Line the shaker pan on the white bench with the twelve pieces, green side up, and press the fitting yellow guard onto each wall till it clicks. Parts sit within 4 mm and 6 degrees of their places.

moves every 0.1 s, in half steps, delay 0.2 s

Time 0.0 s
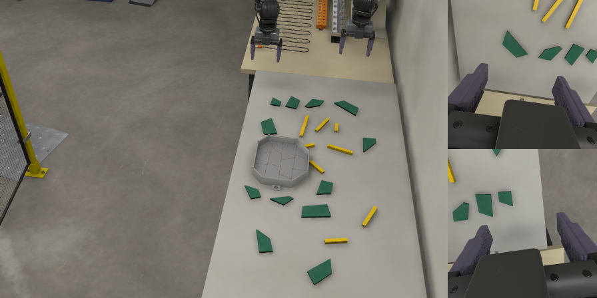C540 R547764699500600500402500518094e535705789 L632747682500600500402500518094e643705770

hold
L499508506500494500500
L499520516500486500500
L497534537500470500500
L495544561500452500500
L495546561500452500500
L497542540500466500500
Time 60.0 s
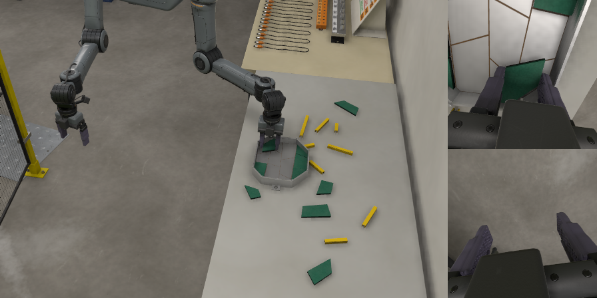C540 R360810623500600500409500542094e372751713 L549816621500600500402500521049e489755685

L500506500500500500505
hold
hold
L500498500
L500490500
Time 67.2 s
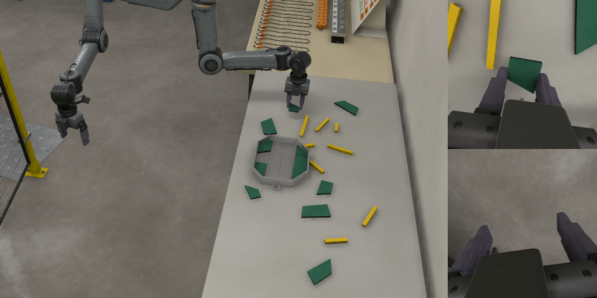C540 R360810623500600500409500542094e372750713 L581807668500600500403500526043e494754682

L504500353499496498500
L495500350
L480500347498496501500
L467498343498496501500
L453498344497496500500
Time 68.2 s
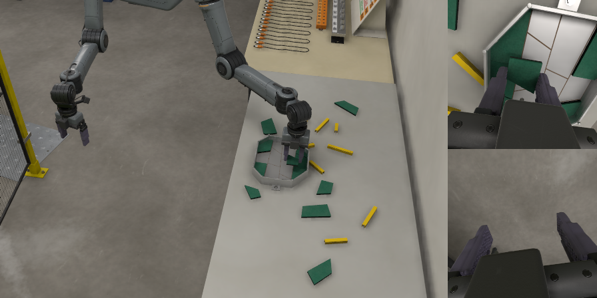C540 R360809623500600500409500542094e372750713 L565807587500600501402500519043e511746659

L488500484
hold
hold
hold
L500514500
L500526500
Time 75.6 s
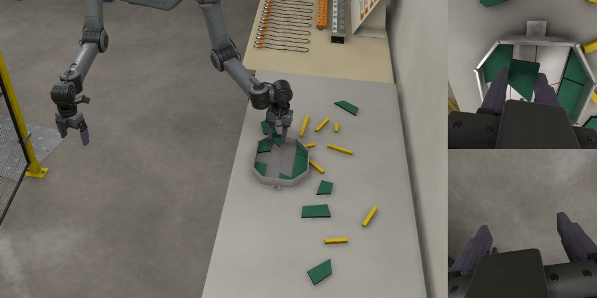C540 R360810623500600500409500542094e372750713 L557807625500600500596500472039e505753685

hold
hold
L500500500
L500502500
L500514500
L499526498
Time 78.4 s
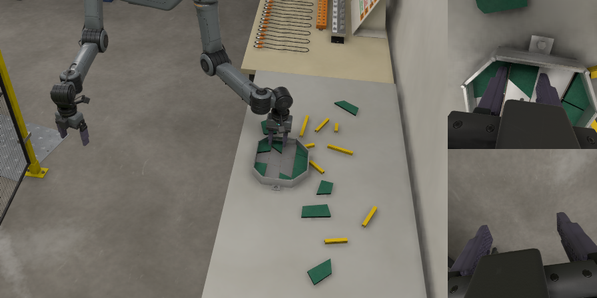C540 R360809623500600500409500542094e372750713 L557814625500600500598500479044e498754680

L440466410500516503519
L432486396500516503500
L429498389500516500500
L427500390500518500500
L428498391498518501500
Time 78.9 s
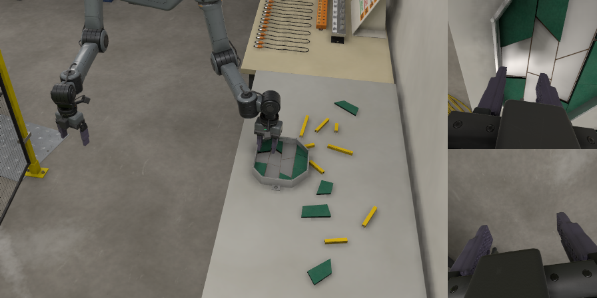C540 R360810623500600500409500542094e372750713 L543807604500600500595500468044e505752676

L430498390498518501500
L429498389498518501500
L429498389499518498500
L432500396499518498500
L438500404498516501500
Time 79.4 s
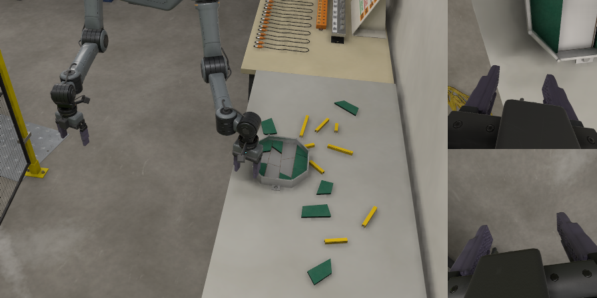C540 R360809623500600500409500542094e372750713 L521807570500600501587500450063e493744647

L451498427498512501500
L471498457
L489502481499504498500
L496502495
L500500500498500501500
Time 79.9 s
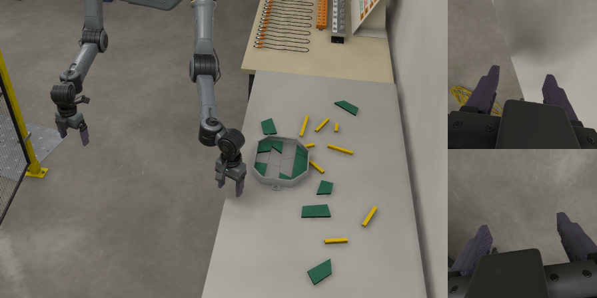C540 R360810623500600500409500542094e372750713 L510807553500600501581500441063e486733632

hold
hold
B500504503
B498514511
B495528523
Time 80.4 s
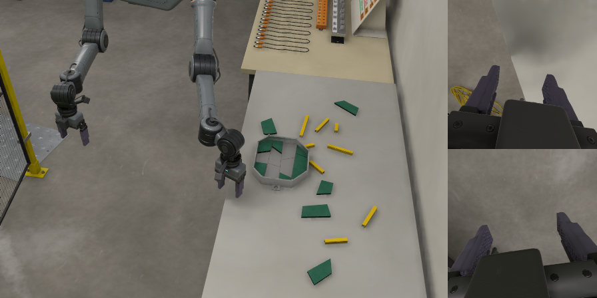C540 R361809623500600500409500542094e372750713 L510807553500600500581500442063e487734632

B493541534
B492551541
L503498498 B490555545
B490555546
B491552543
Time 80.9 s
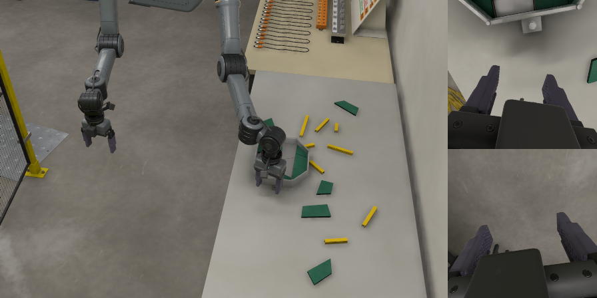C540 R398809608500600500404500530094e397750699 L556807558500600500588500453063e521734634

B492544536
B494532527
B497518515
hold
hold
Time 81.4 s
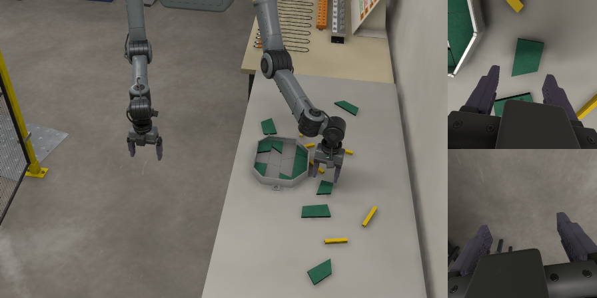C540 R435810600500600500402500518094e422750689 L597807570500600500593500464063e553733640

hold
hold
hold
hold
hold
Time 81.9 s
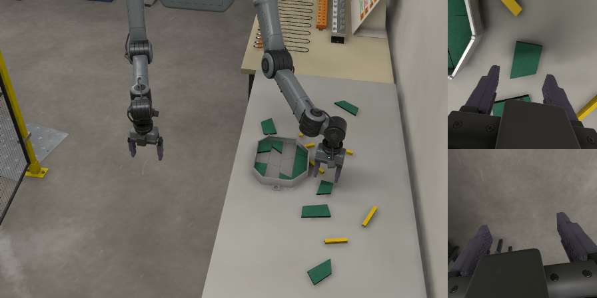C540 R433810600500600500402500518094e421750689 L596807570500600500593500464063e552733640

L503520500
L506542501
L504552499
L504550499
L504532499
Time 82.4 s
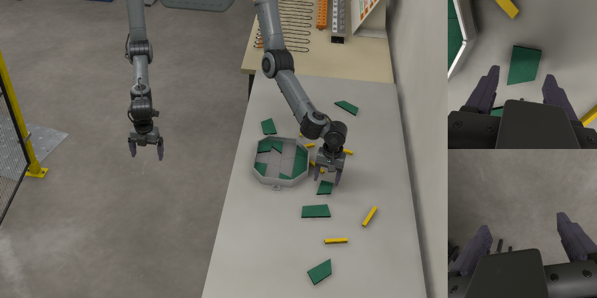C540 R433810600500600500402500518094e421750689 L596815570499600500593501464063e553732638

L502514499499498498460
L500508497499498498460
L500506500500500500460
L501502502
hold
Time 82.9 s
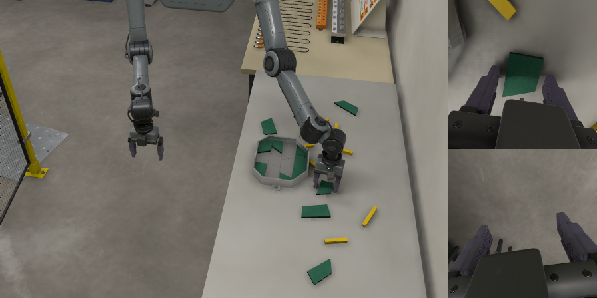C540 R433810600500600500402500518094e421750689 L597820570500600500594500465063e554730637

L497500500500500500460
L499500498500500500490
L500500500500500500490
L500500500500500500490
hold
hold
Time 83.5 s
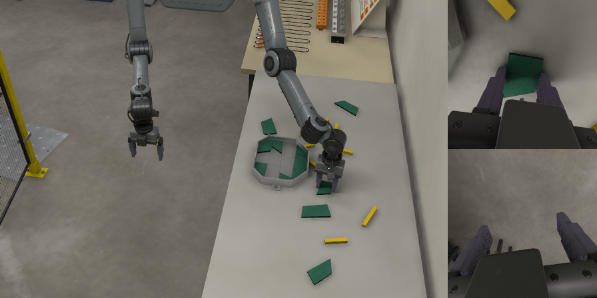C540 R433810600500600500402500518094e421750689 L597820570500600500594500465046e554730637

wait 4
L498500501
hold
hold
hold
L498474504500508500500
L490448510500520500500
L474442519500544500500
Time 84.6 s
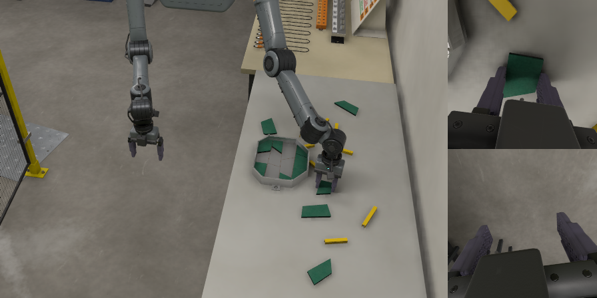C540 R433810600500600500402500518094e421750689 L597819570500600500593500464046e554730637

L458446531502568499500
L445468540503586500500
L440492544501594502500
L440500544501596502500
L440502544501598502500
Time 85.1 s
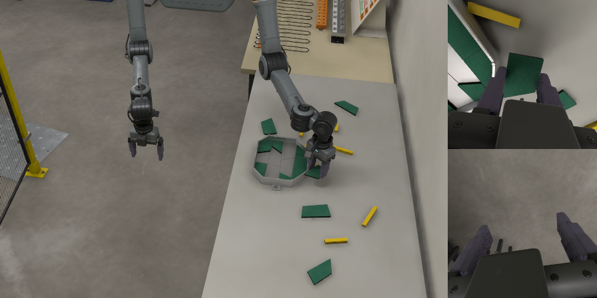C540 R433810600500600500402500518094e421750689 L585806579500600499550499413046e550745657

L443502544501598502500
L443500544500596500500
L443500544500594500500
L443502544500596500500
L443502544501596502500
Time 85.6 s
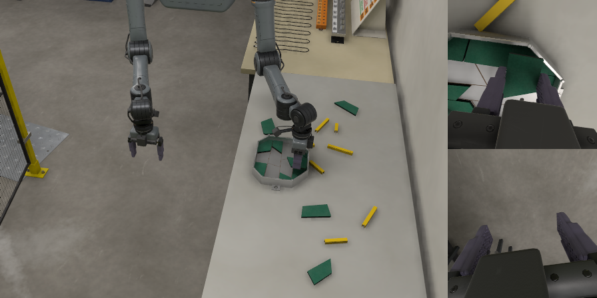C540 R433810600500600500402500518094e421750689 L570806590500600500468500405046e547752673

L445500543503594500500
L443500541502594499500
L443500541500594500500
L448500541501588502500
L456500535501576502500
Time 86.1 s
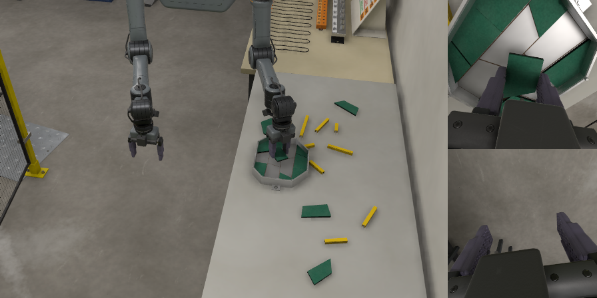C540 R433809600500600500402500518094e421750689 L554807602501600500405501470046e542755690

L471500521500552500500
L483500510500528500500
L494500505
hold
hold
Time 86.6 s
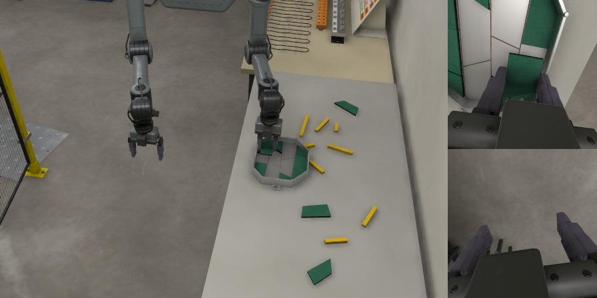C540 R433809600500600500402500518094e421750689 L545807609500600500402500522046e538755699

hold
L502516499
L503532498498502501500
L503536500
L500534500500500500500
L500530500
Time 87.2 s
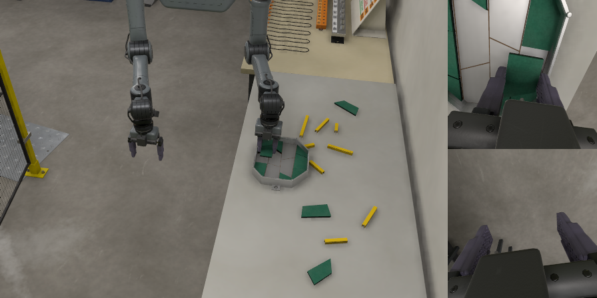C540 R433810600500600500402500518094e421750689 L546810609500600500402500522046e538755699

L500522500
L500516500
L500512500500500500514
L500504500500500500505
L500502500
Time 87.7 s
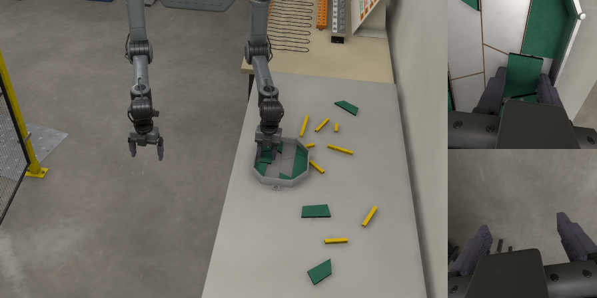C540 R433810600500600500402500518094e421750689 L546818609500600500402500522046e538755699

hold
hold
hold
L500498500
L502490499
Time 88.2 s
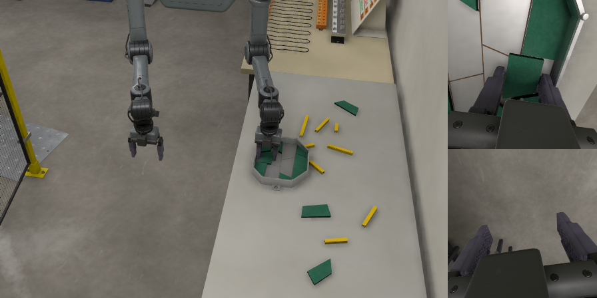C540 R433810600500600500402500518094e421750689 L546818609500600500402500522051e538755698

L506484498
L531488495
L556498491500502500500
L568504488500504500500
L563504488
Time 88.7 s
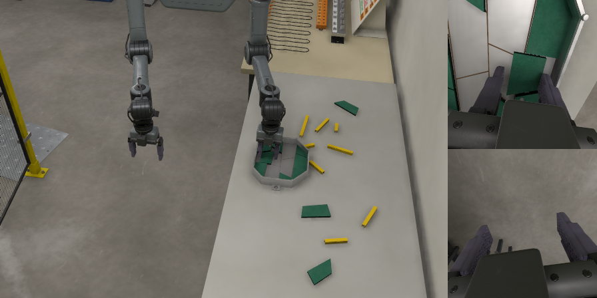C540 R433809600500600500402500518094e421750689 L551816608500600500403500522051e538755697

L538510494
L512516499
L490514500
L478504501
L476500500
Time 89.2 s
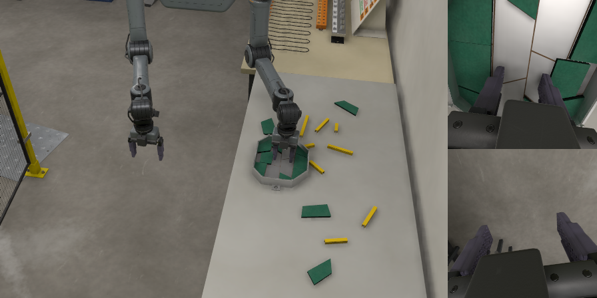C540 R433810600500600500402500518094e421750689 L561819606500600500403500524051e539755693

L478500501
L489500498
hold
hold
L498500501
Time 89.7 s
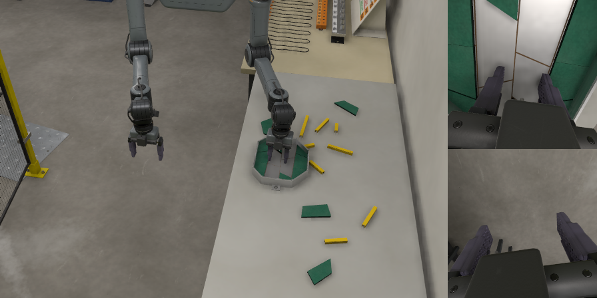C540 R433810600500600500402500518094e421750689 L557819606500600500403500524051e539755694

hold
L502500499
L506494501
L512476503500498500500
L524458512500494500500
L554448530500486500500
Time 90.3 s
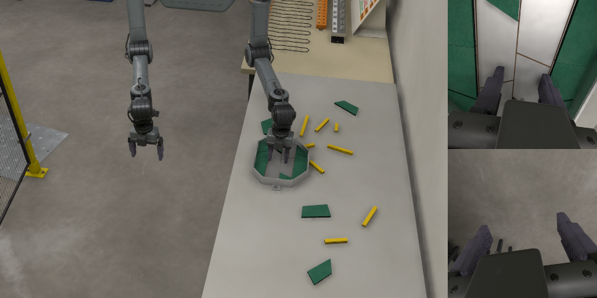C540 R433809600500600500402500518094e421750689 L557818606500600500403500524051e539755694

L584450547500478500513
L603472563500472500500
L609492574502470499500
L609500581502470499500
L609500589500468500500
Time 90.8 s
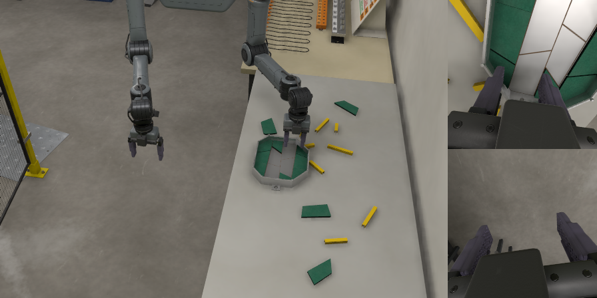C540 R433810600500600500402500518094e421750689 L578807618500600499400500504063e535755699

L604500595500468500500
L600500600502470499500
L596500604502470499500
L593500608500468497500
L587502612500468497500
